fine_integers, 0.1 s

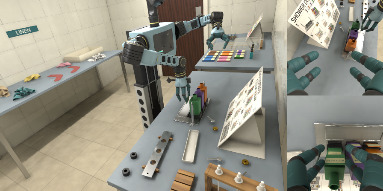R 341 -136 135, 9 3 -100, -29 96 0, 42, tips 19 -29 131, 19 29 131, -19 30 131, -19 -30 131. L 390 199 340, 33 -55 -77, -86 -51 0, 60, tips 19 38 120, 19 -38 120, -19 -38 120, -19 38 120. Base. Camera 911 -934 686, -68 57 -46, 70 69 -17
34131,-13567,13544,-4473,30175,233,4153,1857,-2868,13131,1857,2905,13106,-1857,3026,13100,-1857,-3037,13124,38987,19892,34044,23199,-13274,8450,5993,1857,3774,12010,1857,-3839,11967,-1857,-3786,11976,-1857,3822,12003,0,0,0

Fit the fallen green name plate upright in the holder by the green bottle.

33979,-13685,7503,-4065,30120,193,4192,1857,-2884,13134,1857,2857,13124,-1857,1213,12632,-1857,-1037,12624,39043,19873,34018,23201,-13272,8448,5976,1857,3771,12015,1857,-3832,11976,-1857,-3817,11979,-1857,3773,11969,-1,-13,-1
